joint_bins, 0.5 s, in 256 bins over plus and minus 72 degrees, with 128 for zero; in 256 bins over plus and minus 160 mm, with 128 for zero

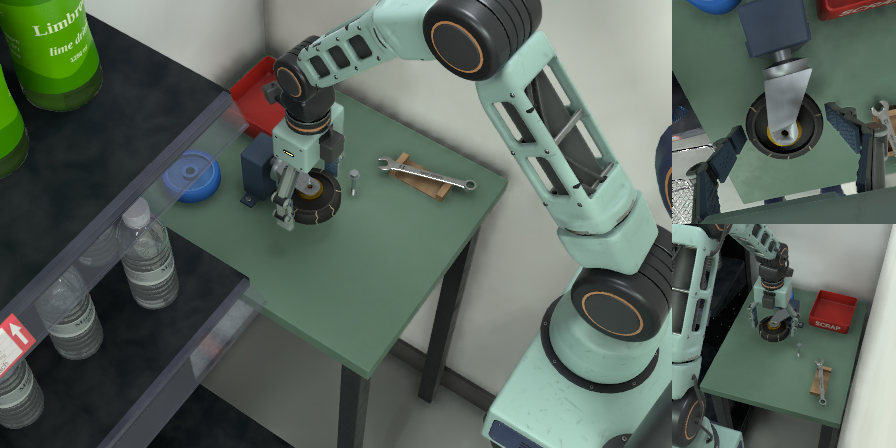R joints -1 36 -8 105 6 39 -10, 512 -43 81, 0 -1 -100, 0 -100 1, 113. Torso joints 418. Camera 5 673 1287, 30 -47 -83, -83 -56 2

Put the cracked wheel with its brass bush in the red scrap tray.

128 128 128 128 128 128 128 134 128
